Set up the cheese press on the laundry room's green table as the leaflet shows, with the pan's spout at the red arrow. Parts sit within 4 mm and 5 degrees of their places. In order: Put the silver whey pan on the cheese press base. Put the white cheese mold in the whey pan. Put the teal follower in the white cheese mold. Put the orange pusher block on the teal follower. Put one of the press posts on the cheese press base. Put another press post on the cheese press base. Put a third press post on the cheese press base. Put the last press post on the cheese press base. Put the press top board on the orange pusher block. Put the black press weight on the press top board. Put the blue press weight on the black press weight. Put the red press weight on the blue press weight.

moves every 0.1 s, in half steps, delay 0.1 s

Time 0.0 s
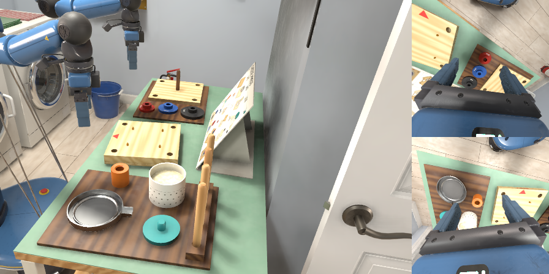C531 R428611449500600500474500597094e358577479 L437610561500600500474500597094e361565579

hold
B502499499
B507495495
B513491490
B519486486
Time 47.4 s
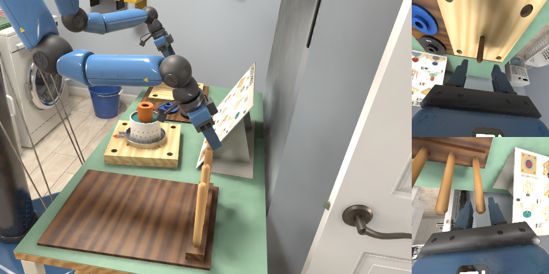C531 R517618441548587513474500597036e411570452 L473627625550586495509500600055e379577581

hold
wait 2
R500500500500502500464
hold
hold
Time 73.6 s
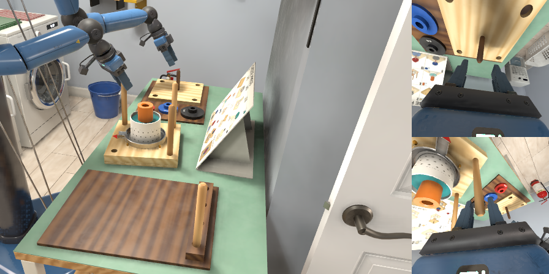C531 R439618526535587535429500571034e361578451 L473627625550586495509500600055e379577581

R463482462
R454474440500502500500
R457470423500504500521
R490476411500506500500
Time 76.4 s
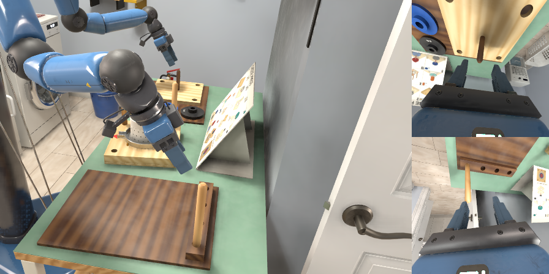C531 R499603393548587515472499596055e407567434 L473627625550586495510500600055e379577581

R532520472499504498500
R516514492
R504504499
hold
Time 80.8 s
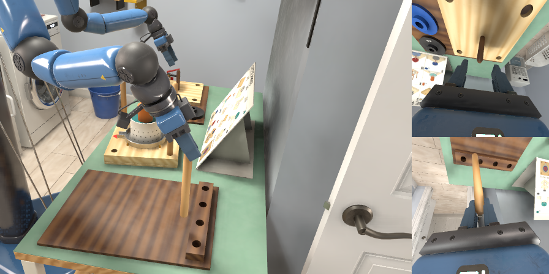C531 R501601402549587512475501597019e409567436 L473627625550586495509500600055e379577581

R435504583
R435506580
R435506580
R436504582
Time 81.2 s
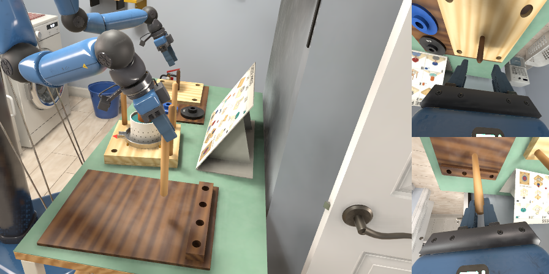C531 R487601420549587512475500597019e394575449 L473627625550586495509500600055e379577581

R436502582
R435502580
R435504580
R438504581
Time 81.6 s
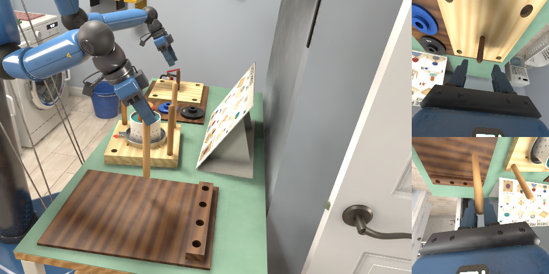C531 R473602438549587512475501597019e377579459 L473627625550586495509500600055e379577581

R437502579
R437502579
R437502579
R435502580
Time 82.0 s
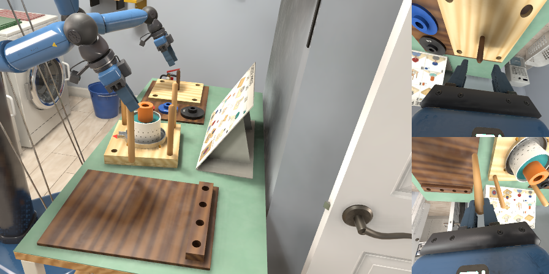C531 R459602456549587512475501597019e359578465 L473627625550586495509500600055e379577581

R437504579
R439508575
R445512569
R462520548
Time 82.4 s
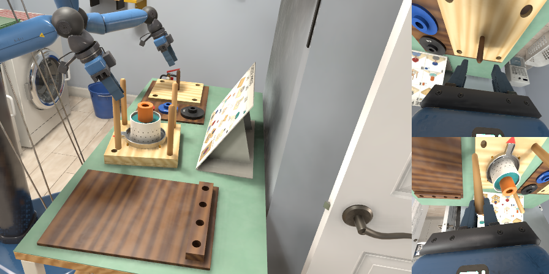C531 R445604474549586512475501597019e341574460 L473627625550586495509500600055e379577581

R479528526
R492520510
hold
hold
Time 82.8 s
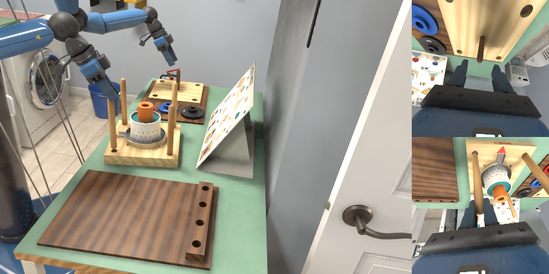C531 R441608479549586513475500597019e336571453 L473627625550586495509500600055e379577581

R500500500
R500502500
R498514501
R498526501
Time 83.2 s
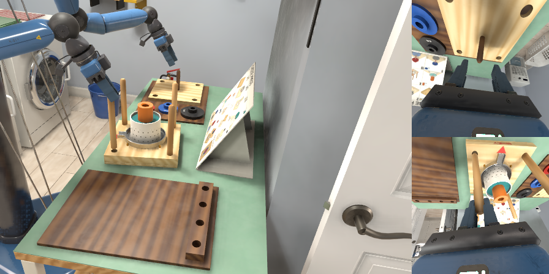C531 R441609479549586513475500597019e336572453 L473627625550586495509500600055e379577581

R500530500
R500530500
R500528500
R500524500
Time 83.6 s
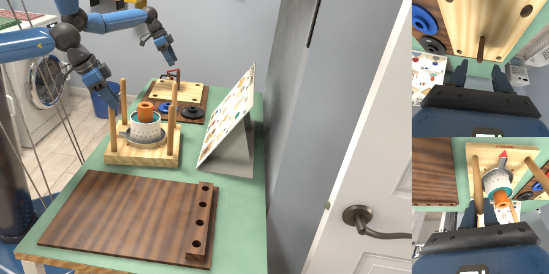C531 R441616479549587513475500597019e335571453 L473627625550586495509500600055e379577581

R498514501
hold
hold
hold
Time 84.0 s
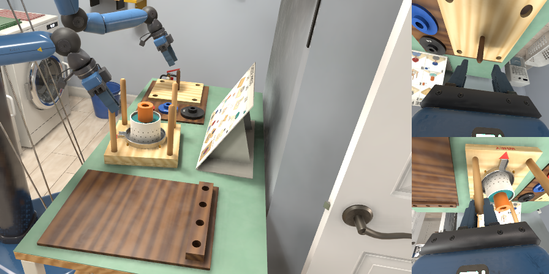C531 R441618479549586513475500597019e335571452 L473627625550586495509500600055e379577581

R500502500501500502515
hold
hold
hold
hold
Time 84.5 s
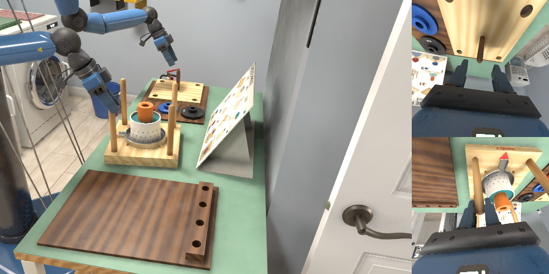C531 R441618479549587513475500597030e335571452 L473627625550586495509500600055e379577581

hold
hold
hold
R480484494 L511520498500500500479
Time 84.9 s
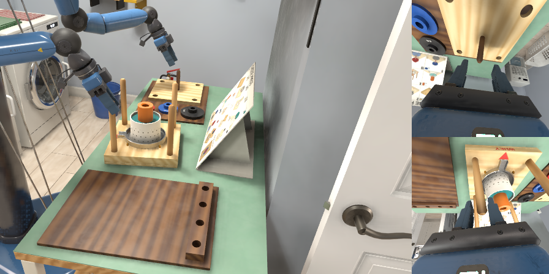C531 R441618479548587513475500597034e335571453 L473627625550586495509500600055e379577581

R460466486 L524540496
R446452473500502500500 L531552496
R450450461 L533554495
R479472447500502500500 L525542498
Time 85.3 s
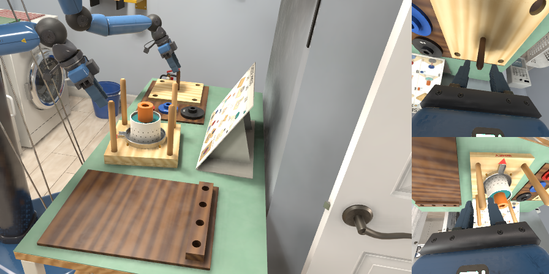C531 R433612476548587513475500597034e327567452 L478635625550586495510501600045e383576583

R511496436500504500500 L516526499
R522504445 L512518500
R513504472 L507510500
R505502492
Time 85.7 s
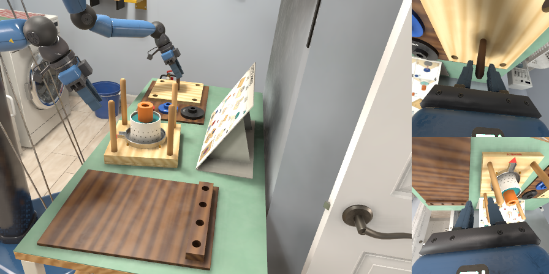C531 R432608464549586512477499597034e325566469 L482642624550586495510501600034e387575585

hold
hold
hold
hold
